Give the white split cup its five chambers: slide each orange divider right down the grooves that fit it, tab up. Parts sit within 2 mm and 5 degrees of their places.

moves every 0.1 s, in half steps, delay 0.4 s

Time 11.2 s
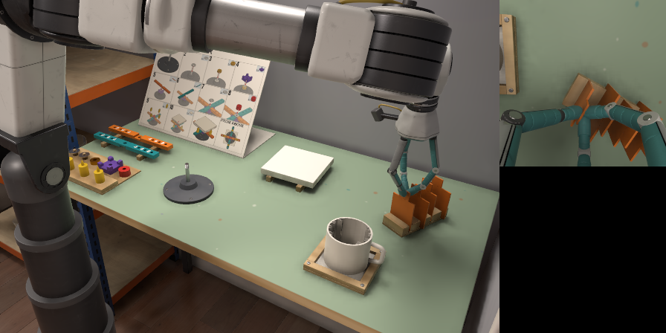C530 R592635454505600503586494551000t500494699i505504699m497504699e545534375

R496482498
R496466498
R496446498
R490432495500496500500e498476483
R471422480500488500500
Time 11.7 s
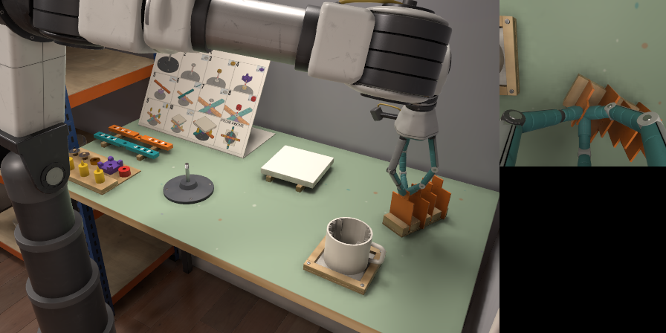C530 R591635454505600503586494551000t500494699i505504698m497504699e545534375

R449418465499478501500
R426420446499468501500
R411430436499460501500
R401440428497456503500
R395452425497454503500
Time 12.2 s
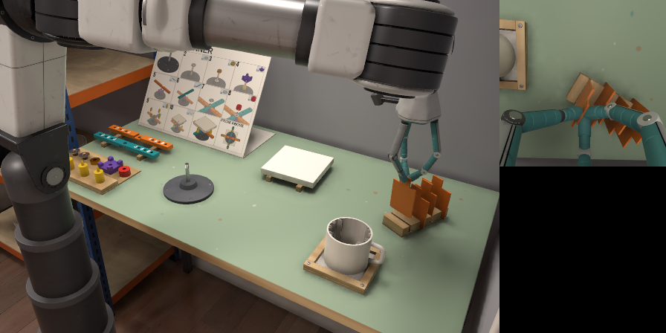C530 R590624453505600503584494553000t500494699i505504698m497504699e545531371

R397462426497454503500
R401474431497456503500
R417490443497464503500
R439504458497474503500
R464508476499484501500
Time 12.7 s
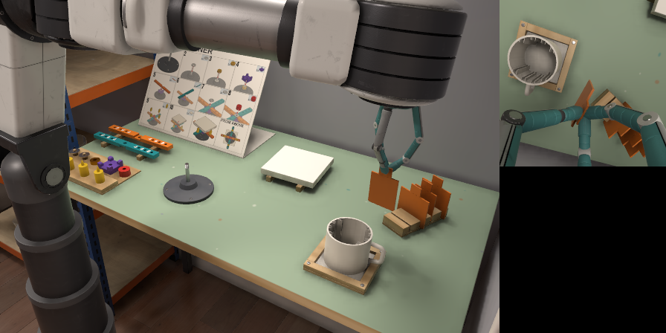C530 R573612441504600503567495574000t500494699i505504698m497504699e539526354

R481506488
hold
hold
hold
hold
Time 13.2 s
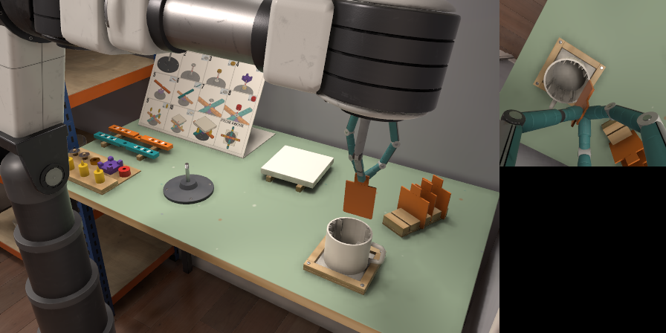C530 R560611431502600503551497586000t500494699i505504698m497504699e532524343

R497496500499504501500
R499498499498506504500
R501502499497510506500
R501508499497510506500
R500514497
R497518500
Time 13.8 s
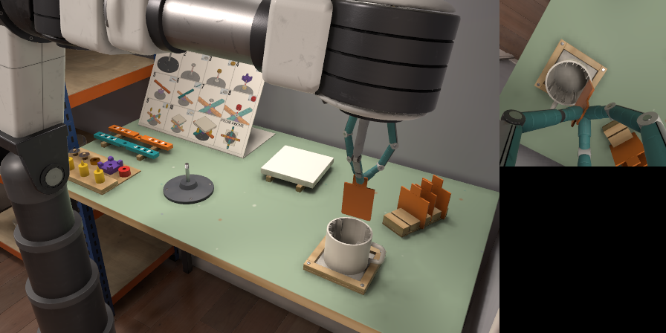C530 R559611431501600502551497586000t500494699i505504698m497504699e532524342

R496518498
R497518500
R497522500
R497528500
R497540500
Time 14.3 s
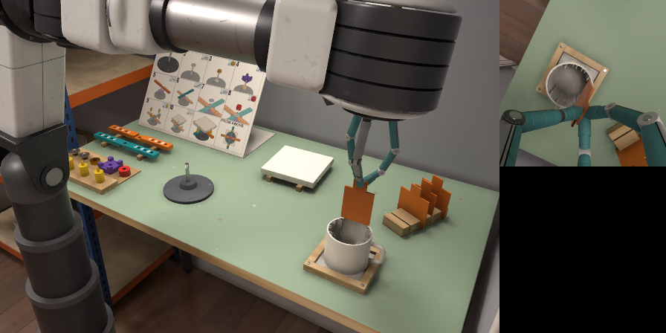C530 R560614430499600501555500584000t500494699i505504698m497504699e533525343

R497550500
R497560500
R496564498
R496558498
R497548500
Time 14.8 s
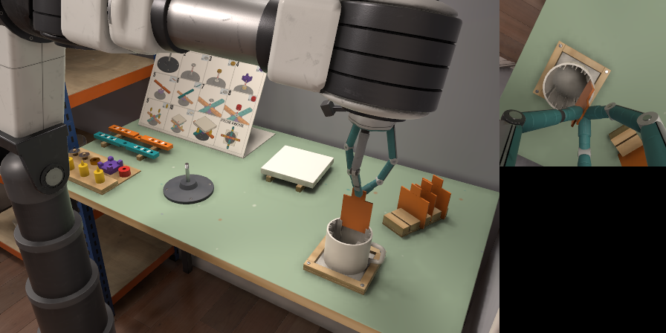C530 R560620430498600501555500583000t500494699i505504698m497504699e533525344

R497536500
R497526500
hold
R497506500
hold
